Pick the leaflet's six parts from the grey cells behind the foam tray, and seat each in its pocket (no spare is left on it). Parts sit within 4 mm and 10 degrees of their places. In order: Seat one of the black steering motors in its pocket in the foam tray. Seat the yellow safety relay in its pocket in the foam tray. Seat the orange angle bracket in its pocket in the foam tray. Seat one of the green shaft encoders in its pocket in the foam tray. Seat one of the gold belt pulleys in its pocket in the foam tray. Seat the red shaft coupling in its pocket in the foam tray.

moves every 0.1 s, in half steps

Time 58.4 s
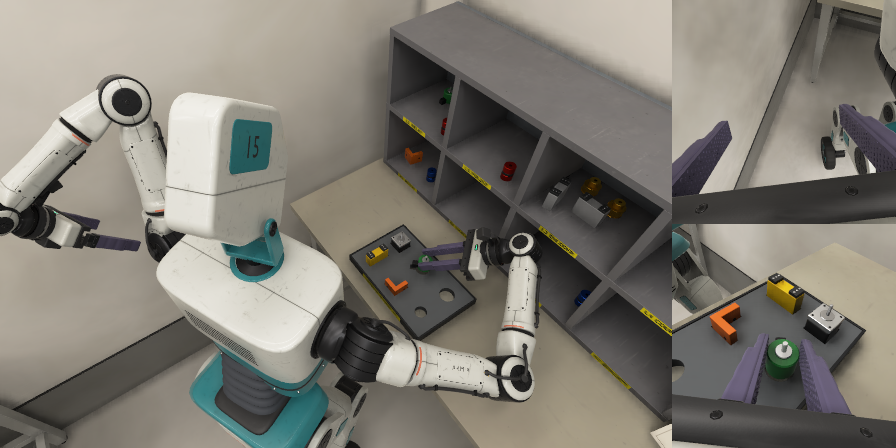C552 R549741407421556527532500595037e577715319 L363690394525585547588500452128e397611413

hold
hold
R498504501
R496508502
R496510502
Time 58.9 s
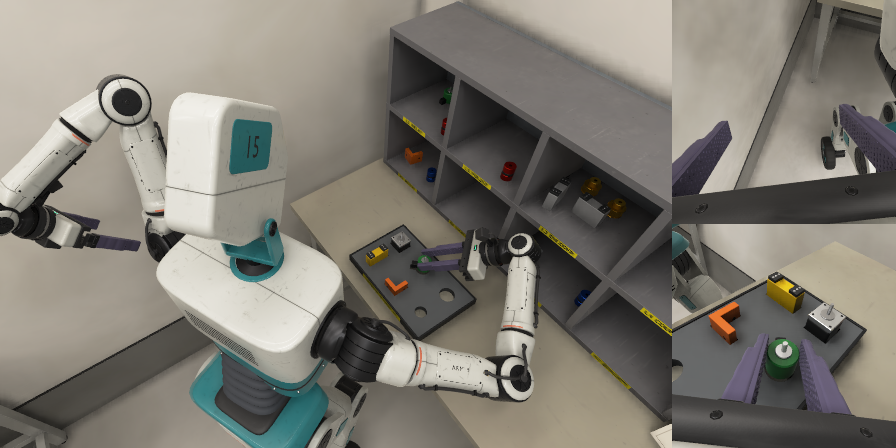C552 R548742407421556527532500595037e577715319 L363690394525585547588500452128e397611413

R498510501
R500510500
R500512500
R500512500499500498500
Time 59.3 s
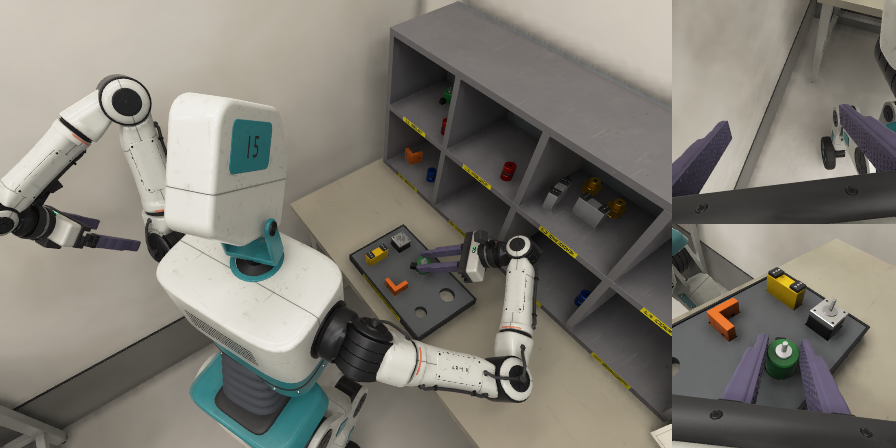C552 R548744407421556527532500595037e577716319 L363690394525585547588500452128e397611413

R500510500
R500510500
R500512500
R500510500
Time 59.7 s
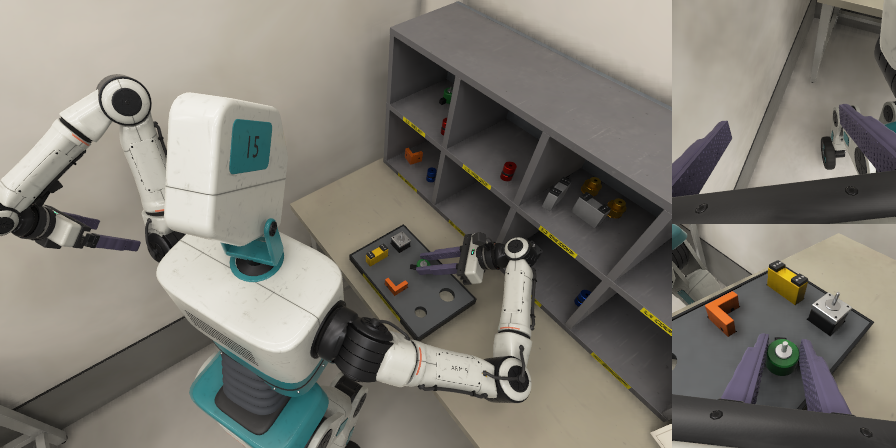C552 R548747407422556526532500595037e576717319 L363690394525585547588500452128e397611413

R500510500
hold
hold
R500504500500500500523
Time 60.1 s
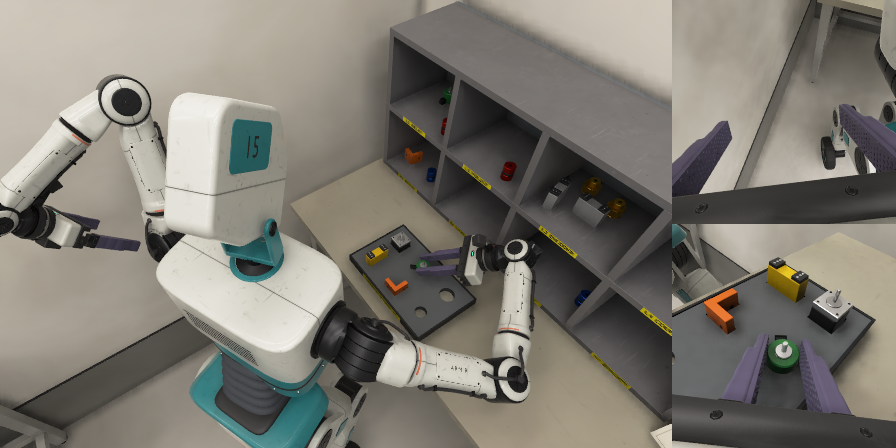C552 R548748407422556527532500595037e576717319 L363690394525585547588500452128e397611413

hold
hold
hold
hold
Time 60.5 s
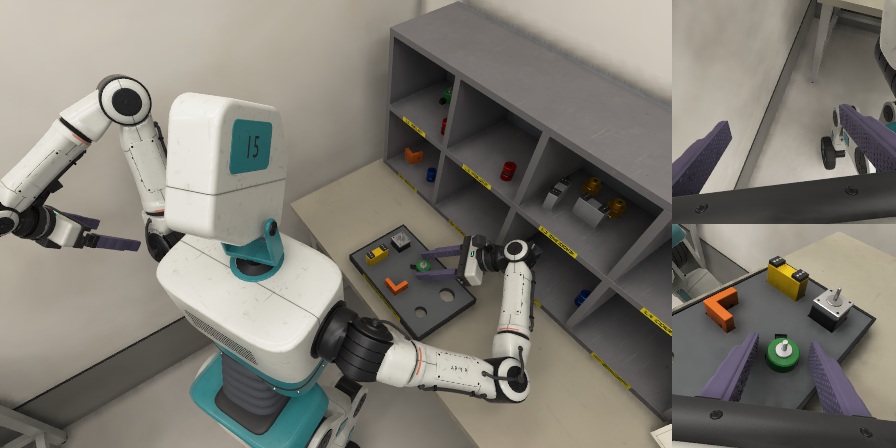C552 R548748407422556527532500595060e576718319 L363690394525585547588500452128e397611413

hold
R500480500
R500462500500502500500
R500446504500508500500
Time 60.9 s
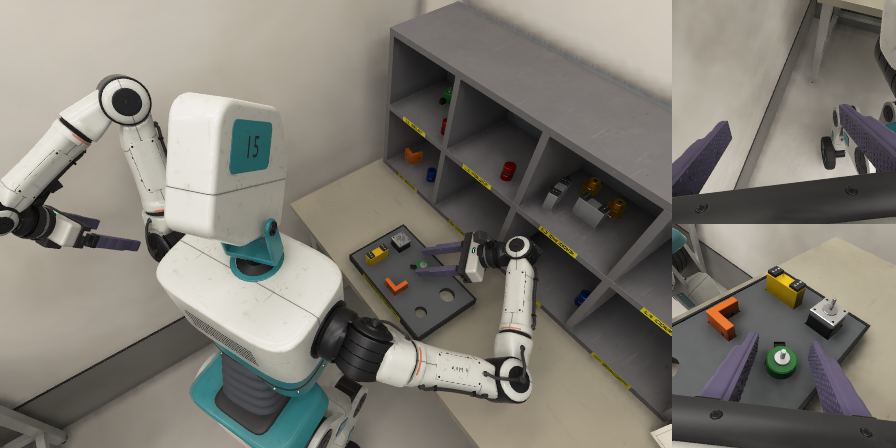C552 R548743407422556528534500594060e577716318 L363690394525585547588500452128e397611413

R500436511500514500500
R498432525500524500500
R493432540501530502479e510476483
R491432545501532502500
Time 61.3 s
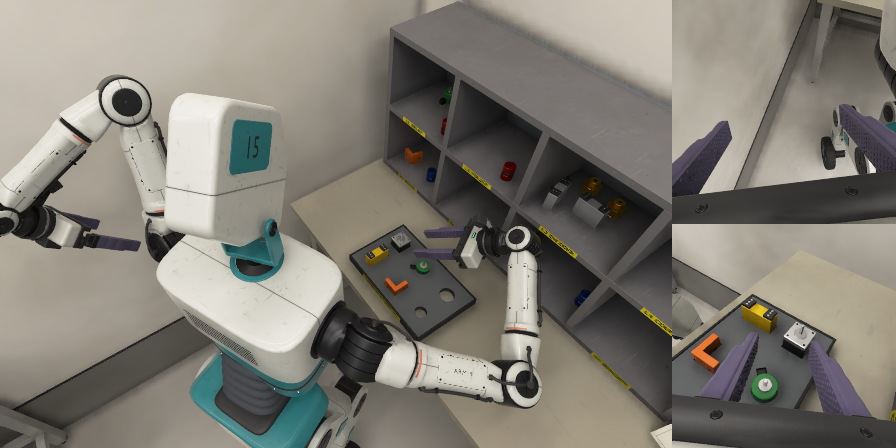C552 R547730413428556540548500588060e579712315 L363690394525585547588500452128e397611413

R492434547502534504500
R495434550503534503500
R500434550503534503500
R506436550504532505500
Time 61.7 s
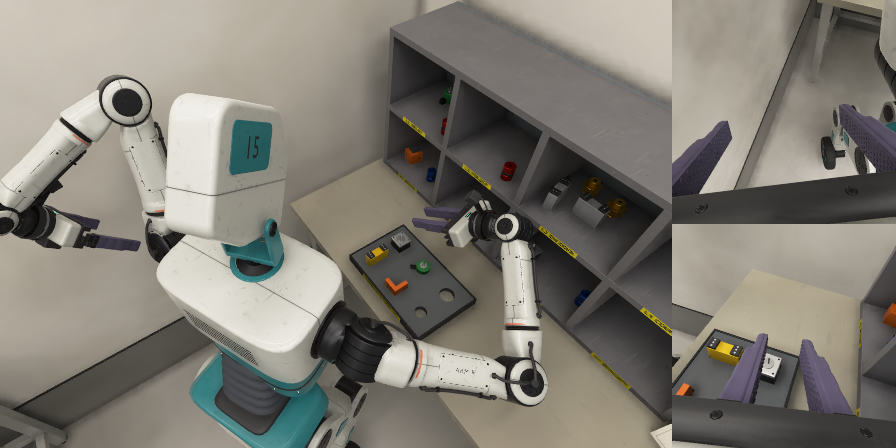C552 R547713425441554560571500570039e580708316 L363690394525585547588500452128e397611413

R510444548504530505500
R511456541503524503500
R509468531503518501500
R507482517
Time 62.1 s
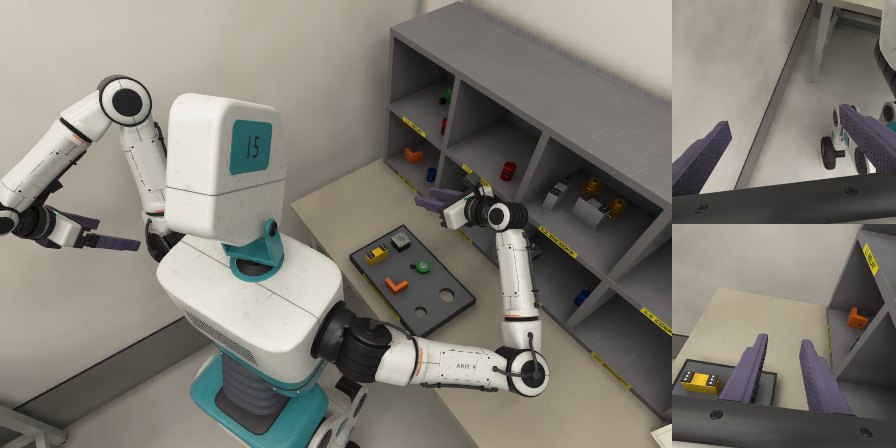C552 R549704433451552570582500557039e581705319 L363690394525585547588500452128e397611413

R502496506
hold
hold
B500500499
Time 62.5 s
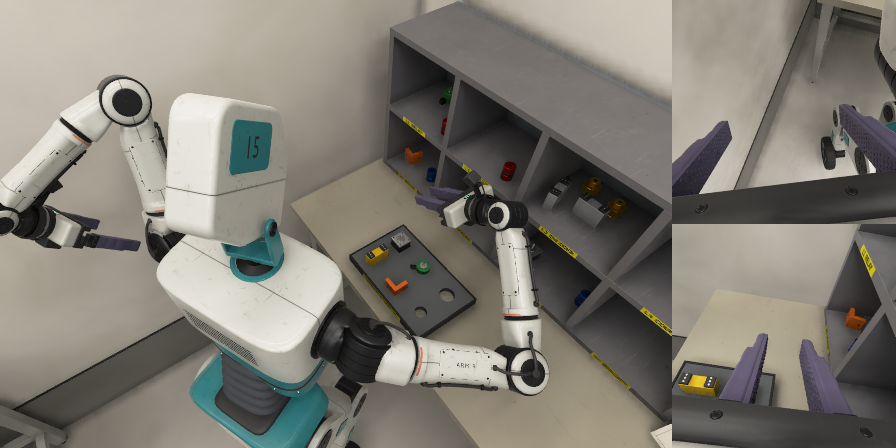C552 R549704433451552570582500557039e581705320 L363690394525585547588500452128e397611413

B500500492
B500500478
R502500499500502500500 B500500463
R504500498 B500500450
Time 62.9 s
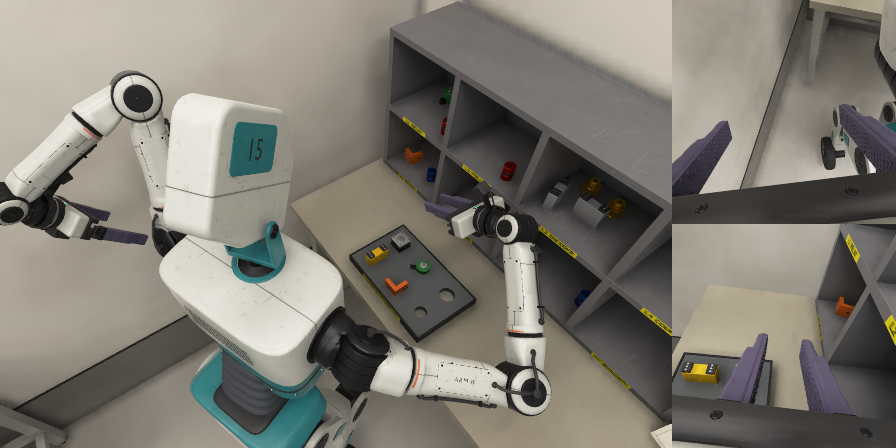C552 R557704425458552574587500549039e580705311 L368690401529585544584500445128e402611416

L501500502 B500500441
R501500497 B500500434
B500500431
B500500432
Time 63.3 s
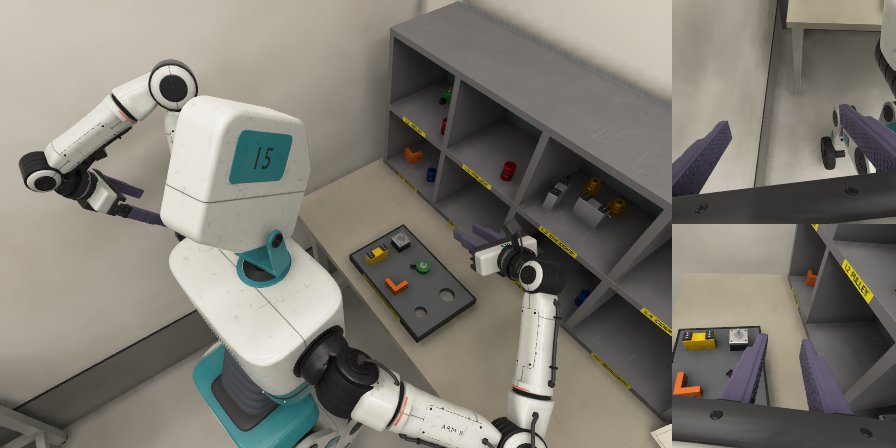C552 R572704400474552582595500531039e571705285 L382690416538585537571500429128e418611424

B500500437
B500500445
B500500456
B500500470
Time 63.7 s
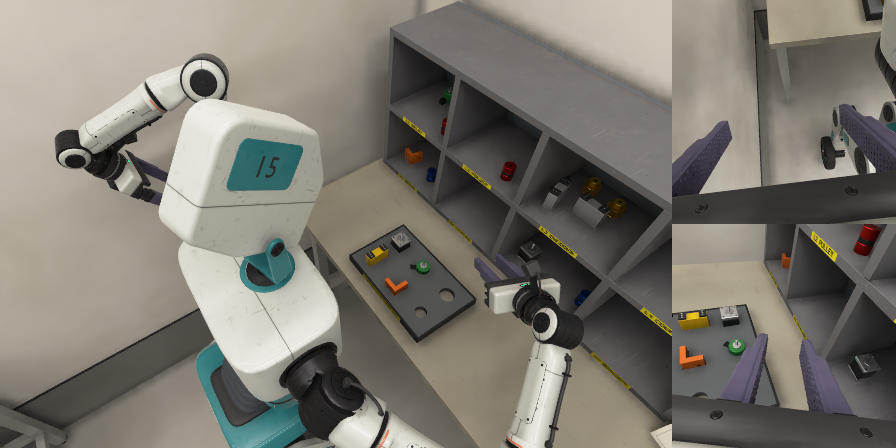C552 R579704380487552585599500515039e560705265 L395690426543585531559500419128e433611428

R499500503 B500500485
R500500504 L497500499
hold
hold
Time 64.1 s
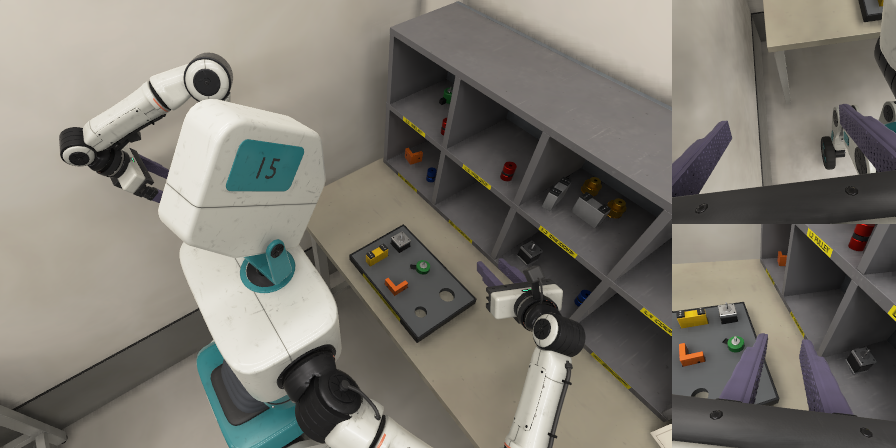C552 R580704379488552585599500514039e558705263 L395690426543585530557500418128e435611428

hold
R503498501
R513488510500506500500
R526474519502514499500
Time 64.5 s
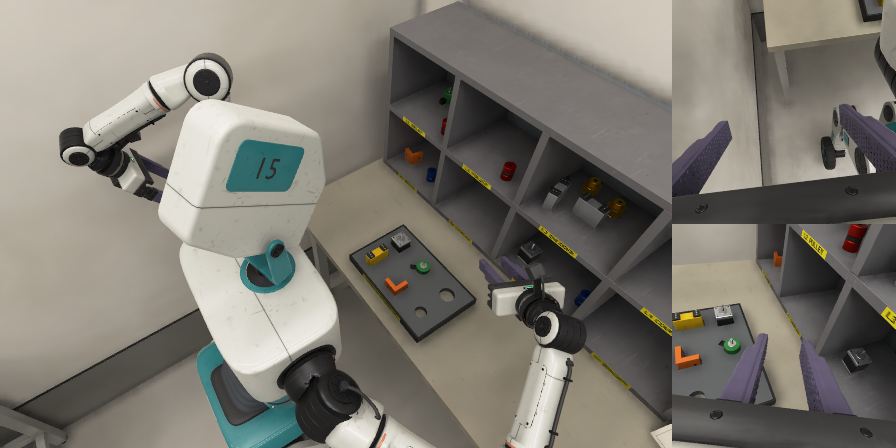C552 R582702380491552585599500511039e558705264 L395690426543585530558500418128e435611428

R541458530503524501500
R555446537503530501500
R561442541502532499500
R566440541502534499500
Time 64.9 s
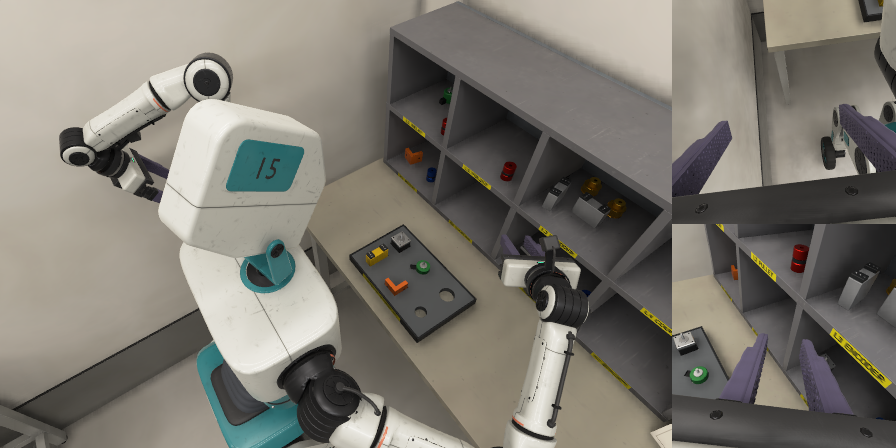C552 R594690388510550586599500488039e563701272 L396690426544585530558500418128e435611428

R568442541502536499500
R569446538502536499500
R569450540502534499500
R572454541504534498500
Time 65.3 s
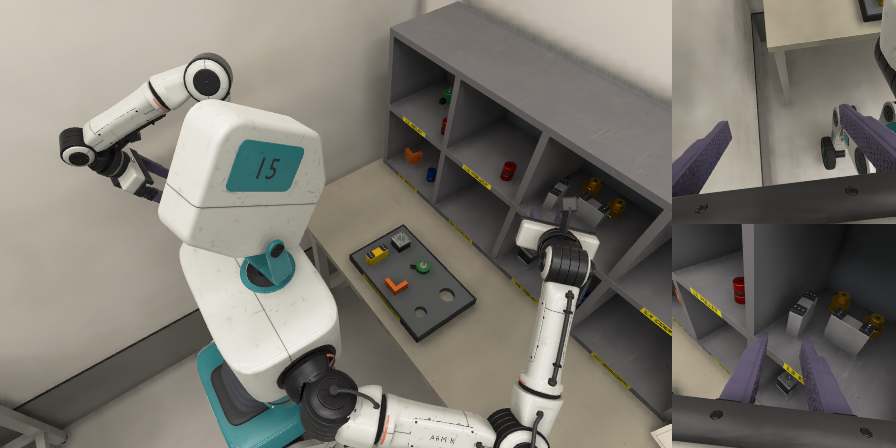C552 R610678397532549581593500463039e568693285 L396690426544585530558500418128e435611428

R573462543504536498500
R574472544501536497500
R575486548501534497500
R574498551502534499500
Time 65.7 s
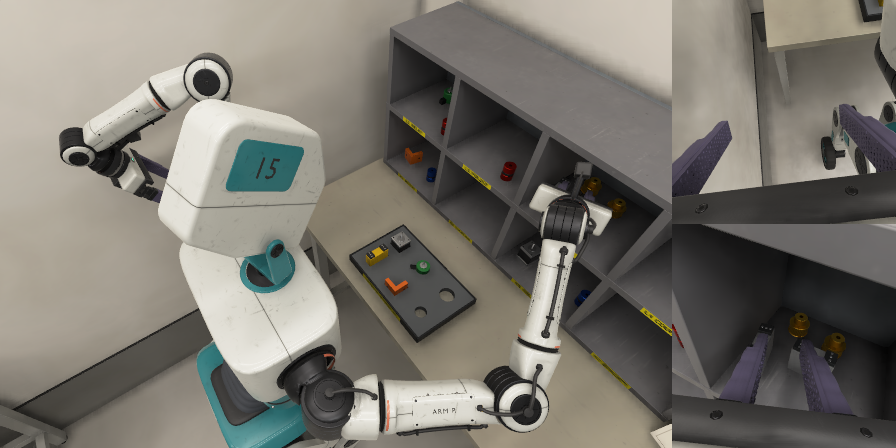C552 R626673407552548570580500440039e569686301 L395690426544585530558500418128e435611428

R567508549500534500500
R555514546499532498500
R540514537498524501500
R524508526496518502500
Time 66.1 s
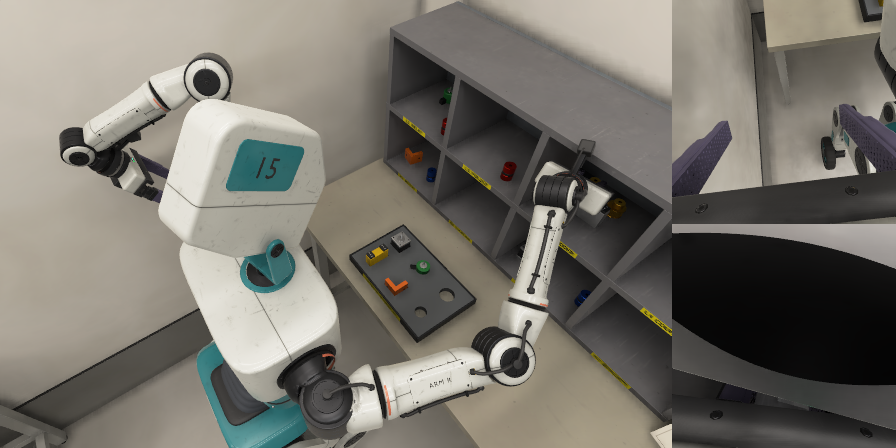C552 R637675416565550558566500425039e567681317 L396690426543585530558500418128e435611428

R512504512498510501500
hold
R502504499
hold
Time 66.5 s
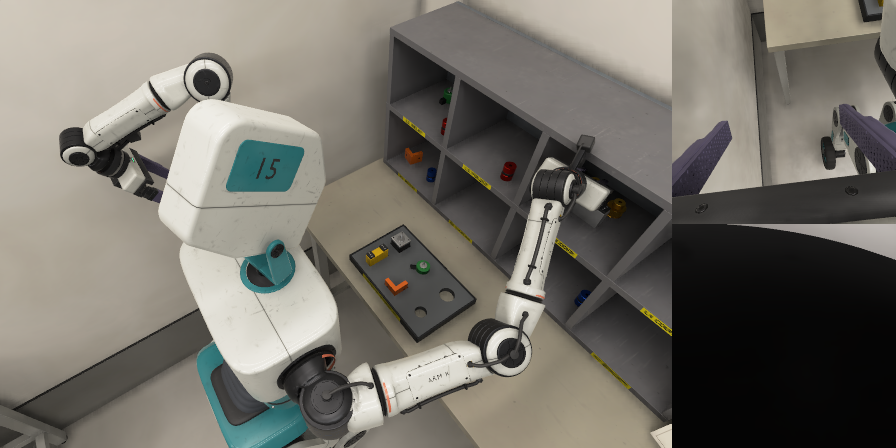C552 R638676417566550555564500423039e566680321 L396690426544585530558500418128e435611428

hold
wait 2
R501500502
hold
R498500501
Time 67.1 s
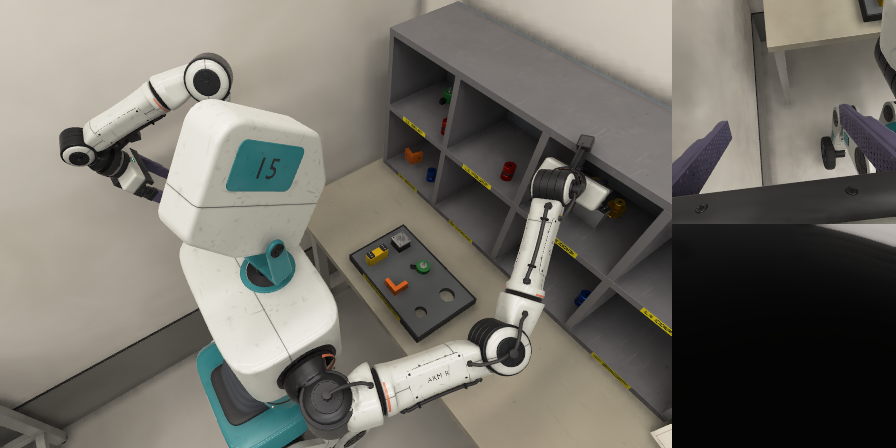C552 R638676418566550555564500423039e566680321 L396690426544585530558500418128e435611428

hold
hold
R514514513500498500500
R530528529
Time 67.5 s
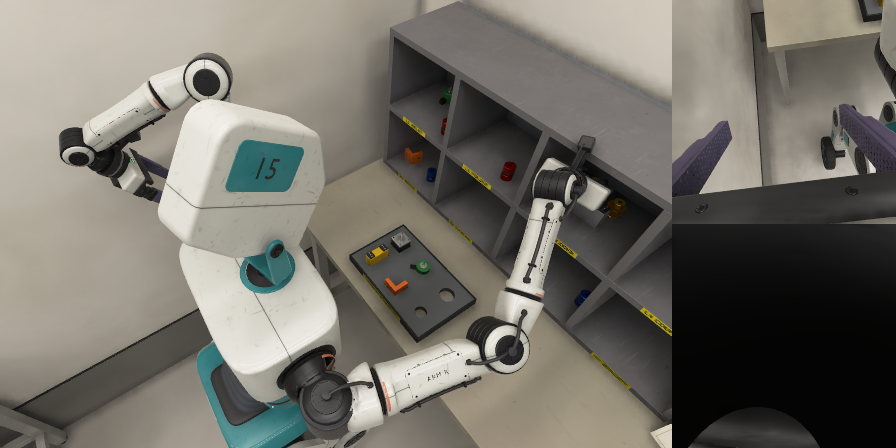C552 R640678419566550556565500424039e565680322 L395690426544585530558500418128e435611428

R535536535498498501500
R535534535498496501500
R530528529
R521522519
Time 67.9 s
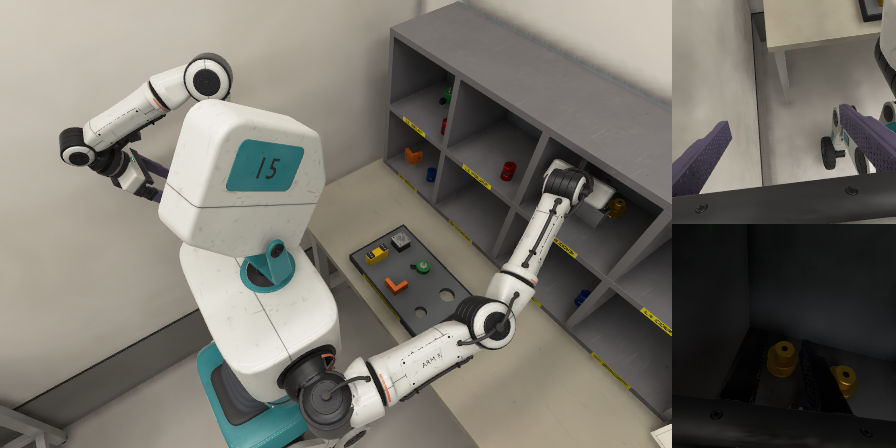C552 R648685426564551557566500425039e561678332 L396690426544585530558500418128e435611428

R513512510
hold
hold
R500500500500500500461
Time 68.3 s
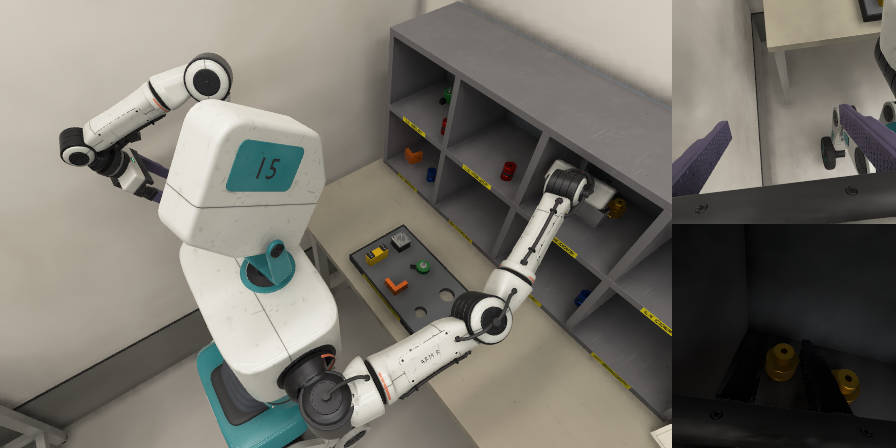C552 R649686427565551557566500425039e560677334 L395690426544585530558500418128e435611428

hold
hold
hold
hold
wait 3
